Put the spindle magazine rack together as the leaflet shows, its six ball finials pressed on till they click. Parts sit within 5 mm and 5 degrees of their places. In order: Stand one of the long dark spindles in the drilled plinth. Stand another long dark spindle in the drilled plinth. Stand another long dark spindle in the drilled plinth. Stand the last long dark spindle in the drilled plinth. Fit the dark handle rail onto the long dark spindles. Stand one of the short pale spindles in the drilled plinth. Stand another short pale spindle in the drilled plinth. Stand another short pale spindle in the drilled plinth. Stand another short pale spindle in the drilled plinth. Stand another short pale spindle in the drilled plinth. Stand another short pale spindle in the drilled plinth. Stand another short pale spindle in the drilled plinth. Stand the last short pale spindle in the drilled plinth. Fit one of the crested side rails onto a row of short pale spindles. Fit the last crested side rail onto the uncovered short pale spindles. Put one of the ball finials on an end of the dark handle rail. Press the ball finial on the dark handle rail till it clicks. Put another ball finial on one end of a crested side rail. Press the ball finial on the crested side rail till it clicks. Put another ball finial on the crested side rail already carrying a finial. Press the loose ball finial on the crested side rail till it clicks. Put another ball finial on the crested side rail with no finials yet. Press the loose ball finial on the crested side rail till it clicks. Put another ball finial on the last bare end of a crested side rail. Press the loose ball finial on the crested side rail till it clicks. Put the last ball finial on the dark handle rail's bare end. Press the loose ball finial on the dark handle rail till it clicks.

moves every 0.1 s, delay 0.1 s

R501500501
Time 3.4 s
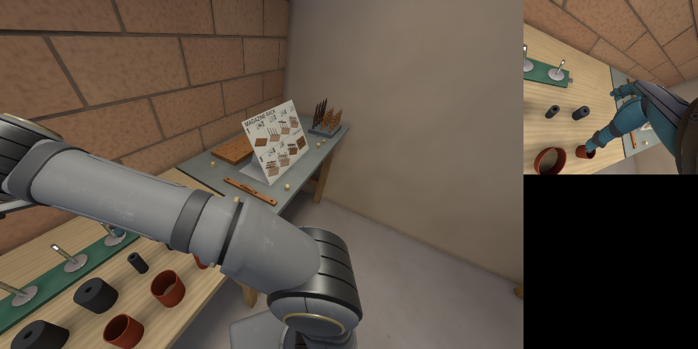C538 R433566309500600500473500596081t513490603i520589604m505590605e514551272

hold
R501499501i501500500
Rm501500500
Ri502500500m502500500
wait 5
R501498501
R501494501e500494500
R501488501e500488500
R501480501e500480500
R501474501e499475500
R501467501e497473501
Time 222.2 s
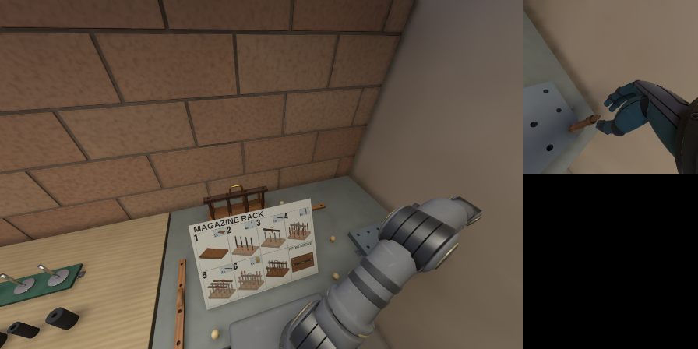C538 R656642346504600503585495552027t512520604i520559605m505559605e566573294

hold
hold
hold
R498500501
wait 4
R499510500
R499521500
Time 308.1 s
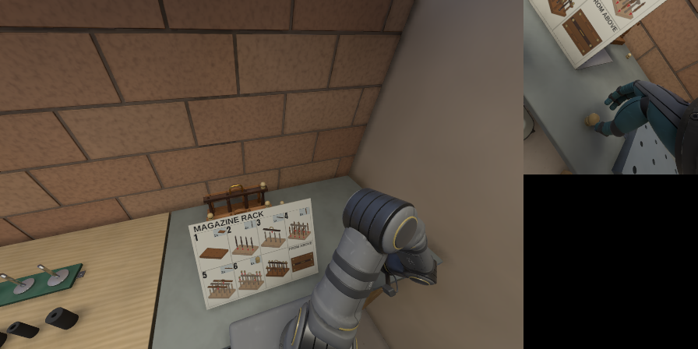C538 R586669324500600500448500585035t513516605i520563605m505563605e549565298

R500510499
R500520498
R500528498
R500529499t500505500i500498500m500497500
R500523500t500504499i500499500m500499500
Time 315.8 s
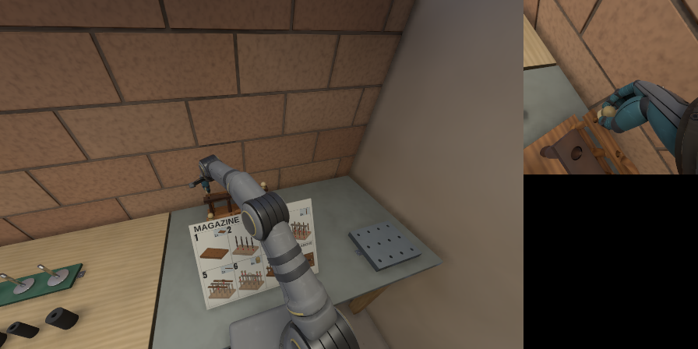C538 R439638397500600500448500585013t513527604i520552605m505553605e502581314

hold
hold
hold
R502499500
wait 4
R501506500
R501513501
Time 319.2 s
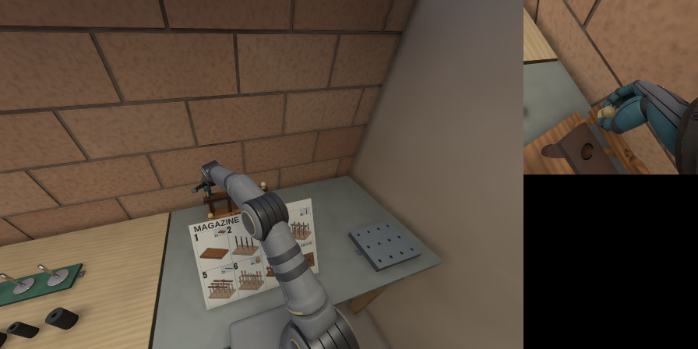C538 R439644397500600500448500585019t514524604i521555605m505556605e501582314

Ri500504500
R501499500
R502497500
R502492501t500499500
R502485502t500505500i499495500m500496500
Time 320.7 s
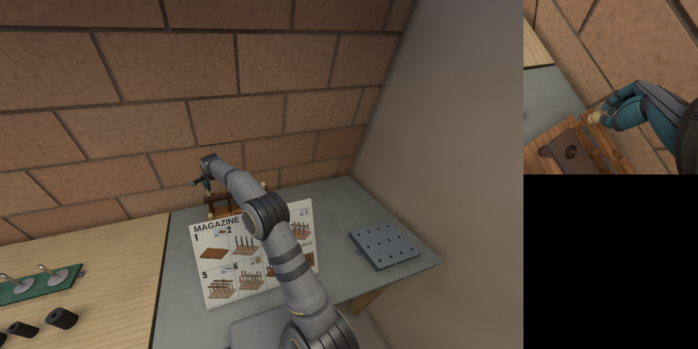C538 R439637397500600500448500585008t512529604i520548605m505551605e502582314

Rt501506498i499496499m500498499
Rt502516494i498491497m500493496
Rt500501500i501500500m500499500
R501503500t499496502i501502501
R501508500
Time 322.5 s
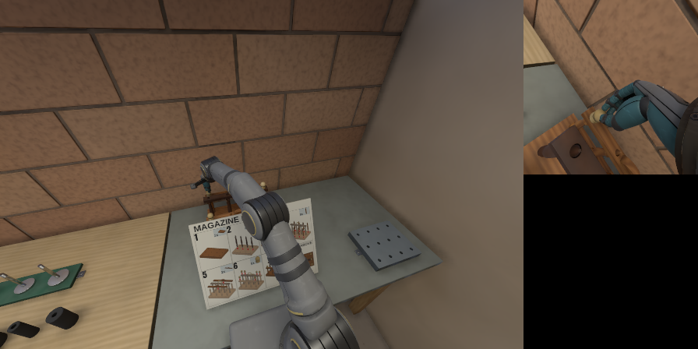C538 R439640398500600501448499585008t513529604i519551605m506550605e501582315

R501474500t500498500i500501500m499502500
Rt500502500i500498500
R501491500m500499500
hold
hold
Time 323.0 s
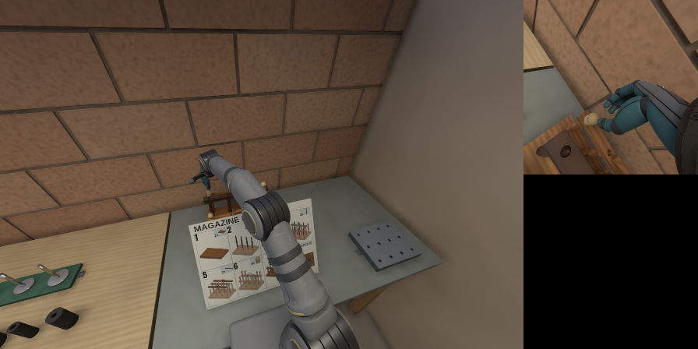C538 R439633398500600500448500585018t513524604i519555605m505554605e502581313

hold
B500497500
B501487501
B503471502
B504456502
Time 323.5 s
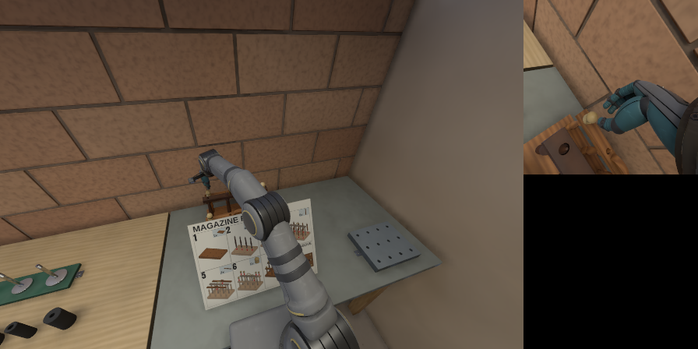C538 R440629398500600500448500585017t513525604i519554605m506554605e502577314

R504499502 B504447503
B504448503
B504456503
B503471501
hold
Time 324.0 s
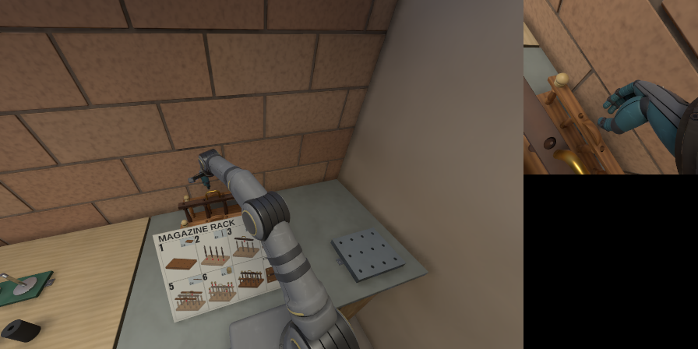C539 R441631398500600500450500586017t513525604i519554605m506554605e500579312

hold
hold
hold
hold
hold
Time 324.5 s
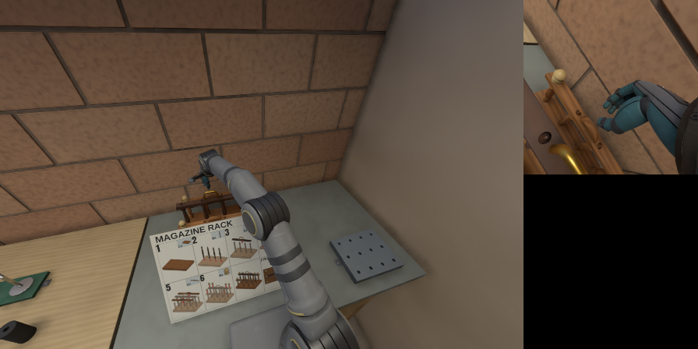C538 R439630396500600500446500584017t513525604i519554605m506554605e503578313

hold
R515500502500498500500t500495500i501505500m500506500
R532501504500495500500t500491500i501508500m500509500
R551502507500492500500
R563503508500490500500i500504500
R569506508500487500500
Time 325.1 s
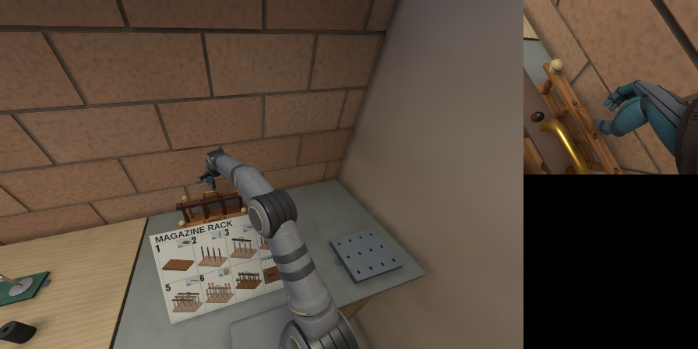C538 R446630397500600500443500582031t513518604i520561605m506561605e508575313

R571509507500486500500
R571514507500485500500
R569520506500484500500
R566528506500484500500
R563534505500484500500
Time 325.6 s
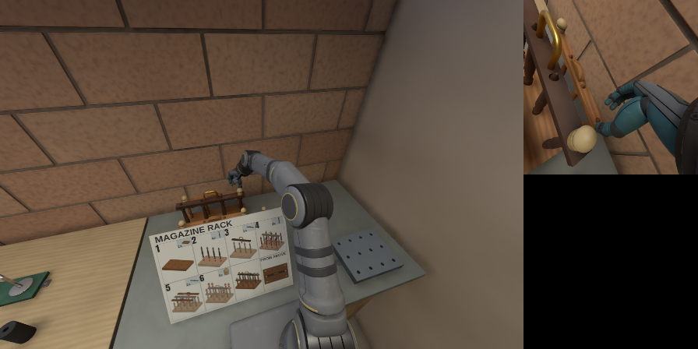C538 R473635400500600500429500570034t513516604i520562605m506563605e526571315

R559541505499484500500
R554546505500485500500
R547551505500486500500
R539553504500488500500
R526549502
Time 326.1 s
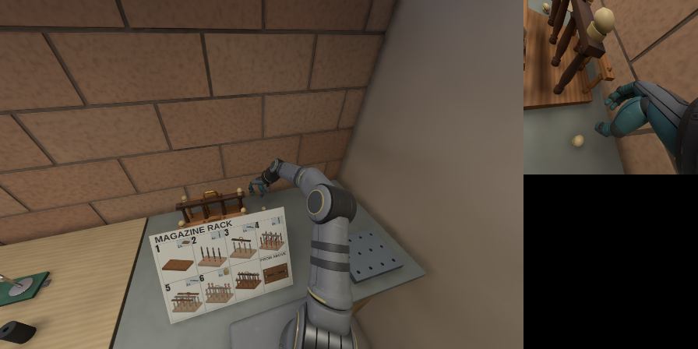C538 R497653403500600500415500552034t513516604i520562605m506563605e543581322

R514540501500495500500
R505526500
hold
hold
R500501500
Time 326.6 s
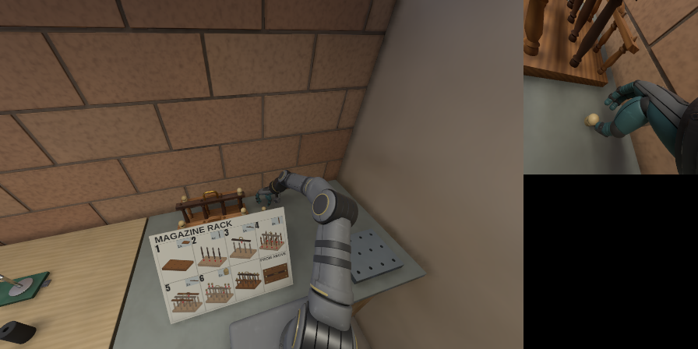C538 R502665403500600500412500547034t513516604i520562605m506563605e546587325

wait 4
R499499500
hold
hold
R500510501
R500520501
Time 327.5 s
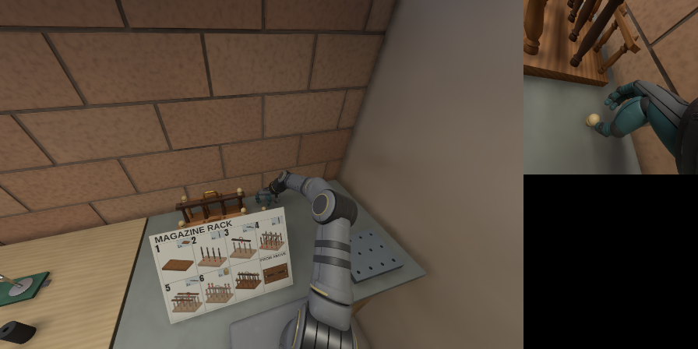C538 R502666403500600500412500547034t513516604i520562605m506563605e546587325

R500529501
R500530501t500502500i500498500m500498500
R500524500i500499500m500499500
R500516500t500506500i500498500m500497500
Rt500504500i500497500m500497500
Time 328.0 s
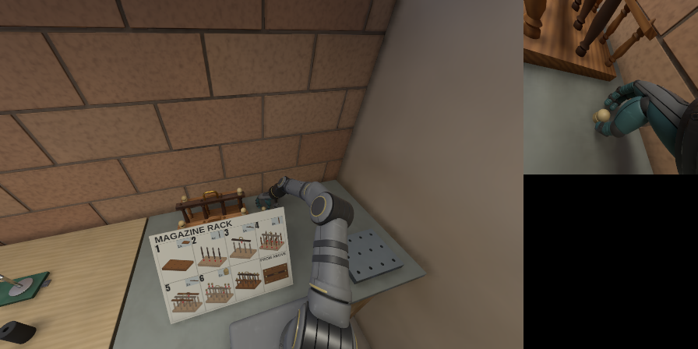C538 R502675404500600500412500547032t513517604i520561605m506561605e546592327

Rt500502500i500498500m500498500
Rm500498500
Rt500502500i500499500
Rt500506499i499497499m500497499
Rt500503500i500496500m500496500
Rt500503500m500496500
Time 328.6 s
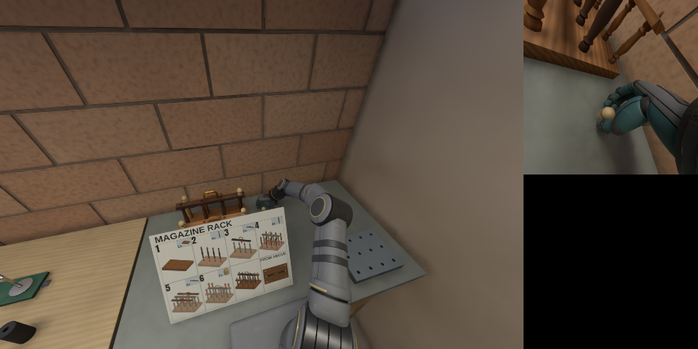C538 R502677404500600500412500547023t513522604i520558605m506558605e546593328

Ri500497501m500496501
Rt500502500i500496500m500496500
Rt499500500i500495500m500498500
Rt500502499i500499499
Rt500506499i500499499m500498499
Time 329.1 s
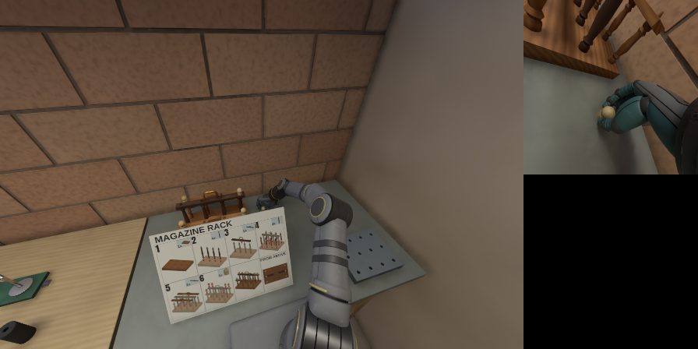C538 R502677404500600500412500547016t513524604i520552605m506553605e546593328

hold
Rt501506499i499498500m500497499
hold
Rt500506499i499497500m499496499
hold
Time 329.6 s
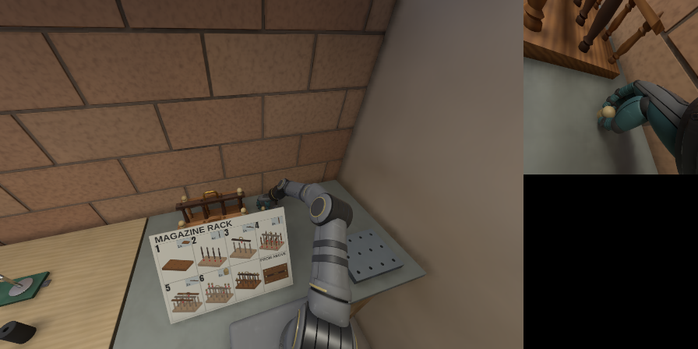C538 R502677404500600500412500547015t513525604i520553605m506553605e546593328

Ri500497499
hold
hold
R500488500
R499475500500501500500
R495457501500505500500
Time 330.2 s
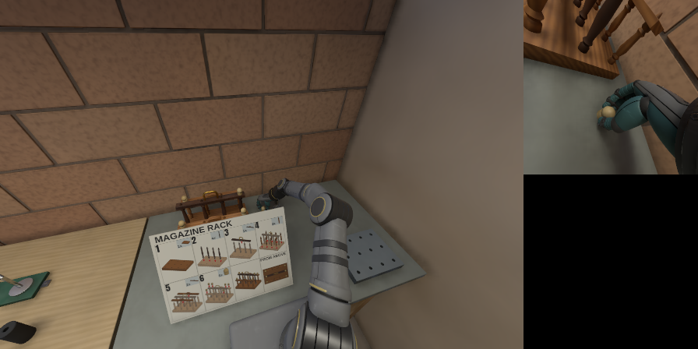C538 R502674404500600500412500547014t513525604i520553605m505552605e546592327

R490445502500509500500
R484436503500514500500
R479432504500518500500
R474431504500520500500
R470431504500521500500
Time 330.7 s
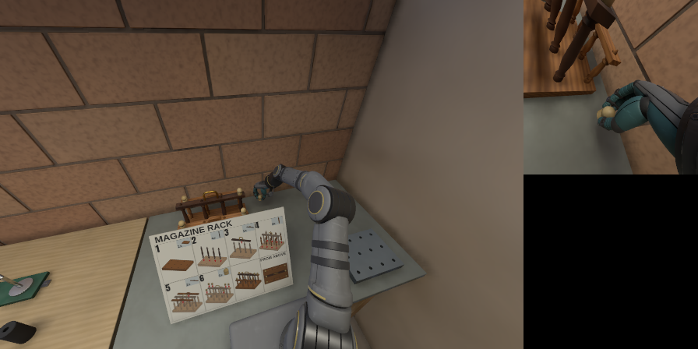C538 R497653405500600500420500560014t513525604i520553605m505552605e541580322

R464434501500521500500
R458439499500521500500
R449455496500520500500
R445474494500517500500
R455498495500512500500
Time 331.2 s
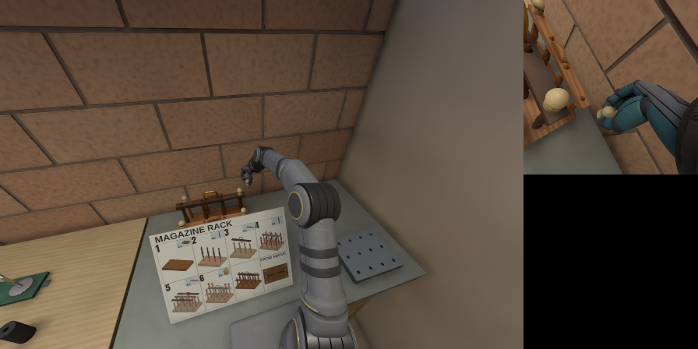C538 R481630404500600500440501580014t513525604i520553605m505552605e528570314

R471515496500507500500
R487520499
R496516500
R499510500
hold
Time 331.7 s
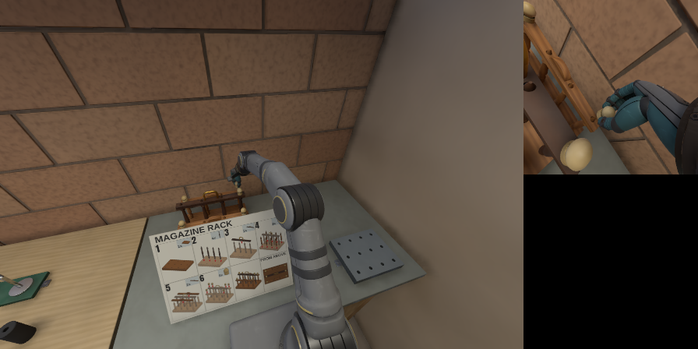C538 R471635403500600500447501585014t513525604i520553605m505552605e519571313

hold
hold
hold
R501507500
R501513500
R501518500
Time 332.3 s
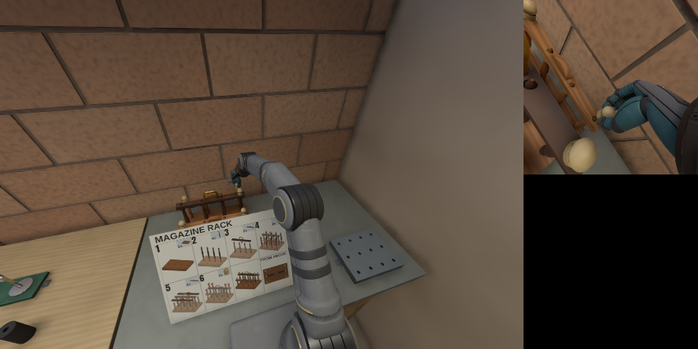C538 R471636403500600500447501585014t513525604i520553605m505552605e519571313

R501518500
R501514500
hold
hold
R501503500500501500500t500508497m501496498
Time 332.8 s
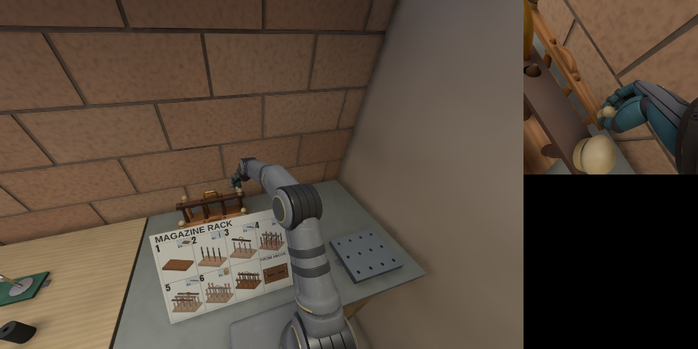C538 R471641403500600500447500585014t513525604i520552605m505552605e519572315

Rt500509497i499497499
R500502500i499496499
hold
hold
R501500501
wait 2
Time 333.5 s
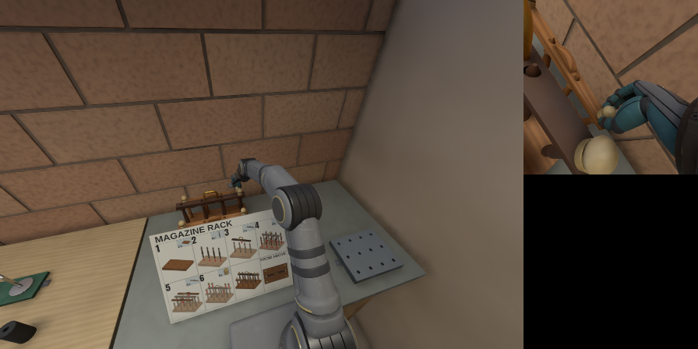C538 R471641403500600500448500585014t513526604i520553605m506552605e519572314

hold
hold
R500500500
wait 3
Rt501504499i500498499m500498499
Rt501500500i500500501m500499500
R501500501t500499500i500501500m500501500
Rt500499500i500502500m500502500
Rt499498500i500502500m500503500
Rt500497500i500503500m500503500
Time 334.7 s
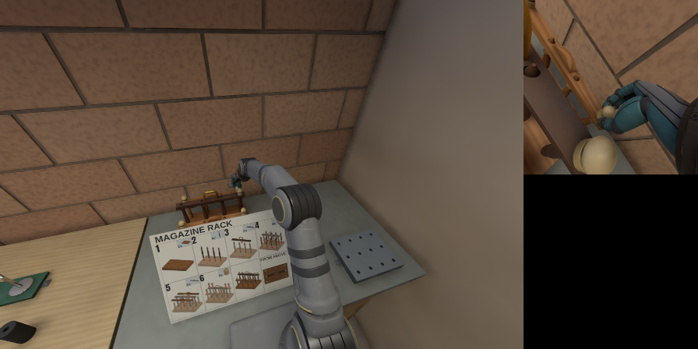C538 R471641403500600500448500585018t513524604i520554605m506554605e519572315

Rt500494500i500506500m500506500
Rt500496500
Rt500497500
hold
R500497500m499501500
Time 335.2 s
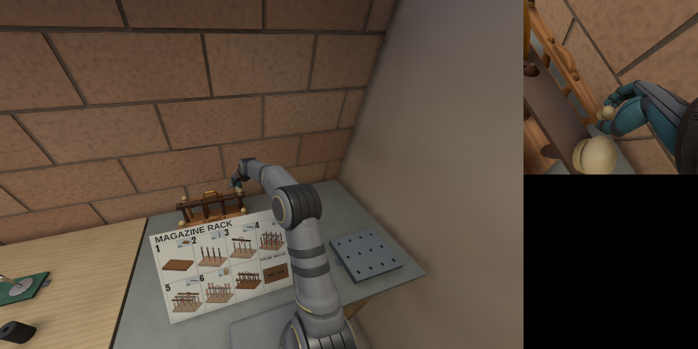C538 R471641403500600500448500585029t513519604i520560606m506560605e519572314

R500491500
R500484500t500504500i500494500m500495500
R500478500m500495500
R500479500i500494500m500495500
Rt500503500i500496500m500495500
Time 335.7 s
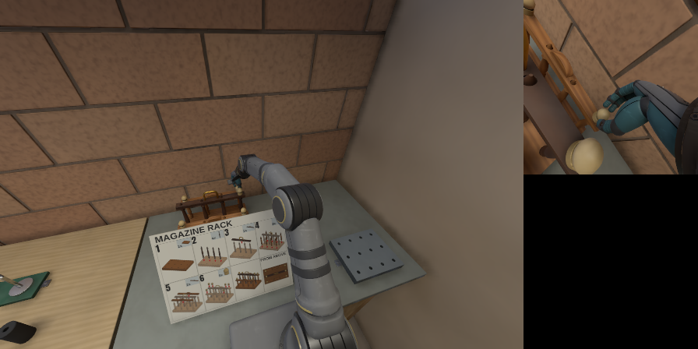C538 R471636403500600500448500585021t513522604i520555606m505556605e519571313

Rt500503500
Rt500503500m500498500
Rt500503500i500494500m500495500
Rt500503500m500495500
Rt500503500m500495500
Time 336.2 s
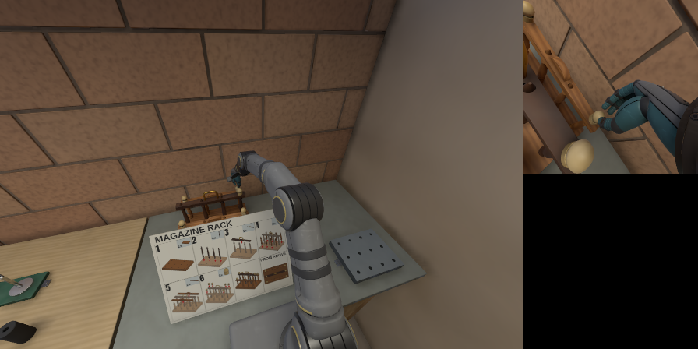C538 R471634403500600500448500585013t513525604i520550606m505551605e519570313

Rt500504500
hold
Rt499504500i500499500
Rt500502499i500498499m500498499
Rt501510497i499494498m499494498
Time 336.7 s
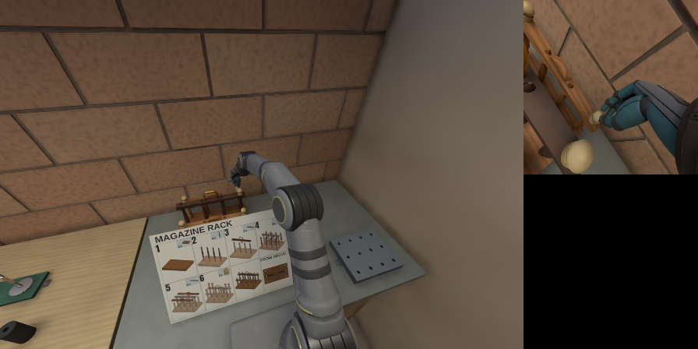C538 R471634403500600500448500585004t513530604i520547606m505547605e519570313

R501502500t500501500i500499500m500499500
R501507500t500507498i499497499m500497499
R501512500t501514494i498493497m500494497
R501516500t499498502i500502501m500503501
R501517500t500496502i501503501
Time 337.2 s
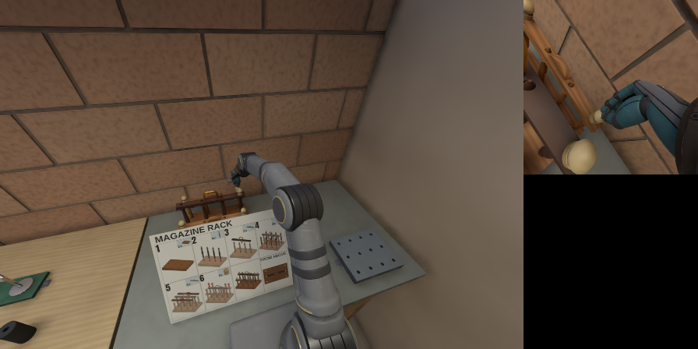C538 R471636403500600501448499585000t513536603i519544605m505542604e519571313

Rt500494503i501503501
R500516500t500494502i501503501
Ri501504501m500504502
Rt500497500i501506501m501505502
Rm501506503
R501513500t500495500i501509502m501509503
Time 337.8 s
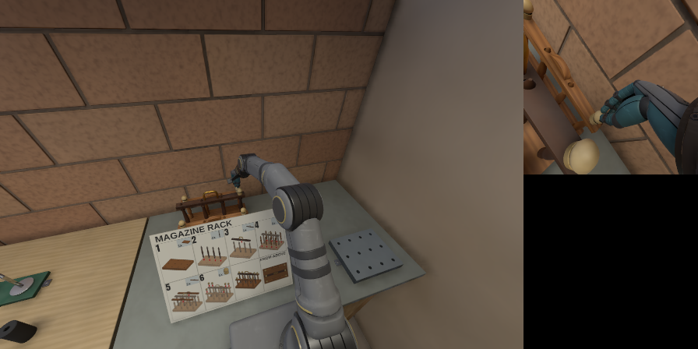C538 R474634404499600502448498586000t513531605i519543604m505544603e521569314

R501502500t500490500i501515502m501515503
R501488500t500490500i501517502m501516504
R500472500t500495500i500515502m501515504
R500455500t500501500i500501500m500508502
R500447499i500495500m499497499
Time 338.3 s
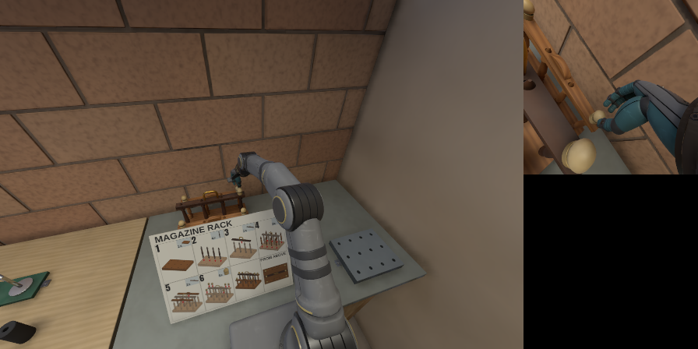C538 R471634403500600500448500585025t512522605i520560606m506559606e519570313

R501446500i500493500m499494499
R500452500m500494499
R501461500t500501500
R501475500
hold
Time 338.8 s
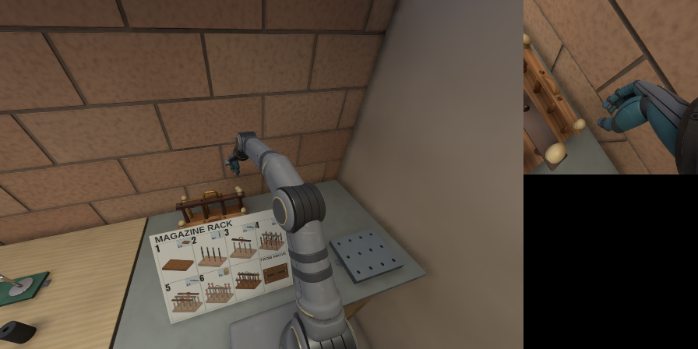C538 R471613403500600500448500585017t513525605i520554606m506554606e519568311

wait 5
R501500501
hold
hold
hold
B500501500
B497507500
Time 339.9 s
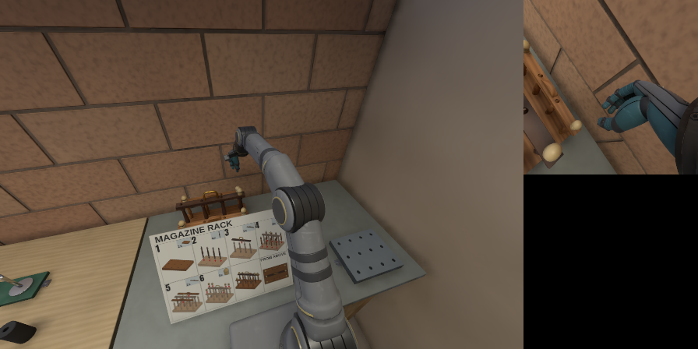C538 R471611403500600500448500585016t513525605i520553606m506554605e519569311

B493518500
B488532499
B484545499
B480554499
B478559499
